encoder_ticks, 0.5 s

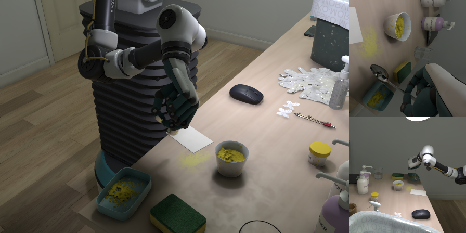R joints 19 34 111 -5 -97 -22, 448 -508 130, -22 -73 -64, 96 -4 -28, 0, tips 18 38 106, 19 50 107, 6 45 63, -10 43 56, -22 42 51. Torso joints 249. Camera 794 -957 546, -47 68 -57, 82 57 0
2267,2432,3313,1988,948,1800,0,18,38,106,19,50,107,6,45,63,-10,43,56,-22,42,51,249

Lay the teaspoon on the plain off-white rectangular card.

2284,2544,3327,2502,900,1850,0,20,50,98,21,43,103,6,45,63,-10,43,56,-22,42,51,249
